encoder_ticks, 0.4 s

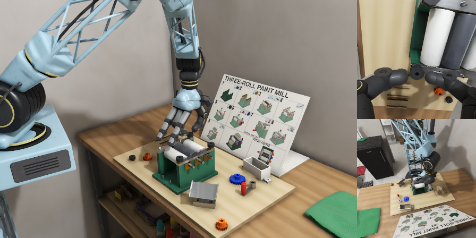R joints 32 48 52 117 -55 47 -144, 617 77 141, -5 -2 -100, -95 -31 5, 26, tips 0 -26 158, 30 125 157, 0 24 160, -30 125 157. Torso joints 576. Base. Camera 84 -971 720, 39 83 -41, 89 -45 -6
2417,2598,2643,3381,1427,2583,413,26,0,-26,158,30,125,157,0,24,160,-30,125,157,576,0,0,2048

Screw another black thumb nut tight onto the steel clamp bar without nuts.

2416,2598,2642,3380,1427,2583,414,18,0,-22,158,30,125,156,0,19,160,-30,125,157,576,0,0,2048
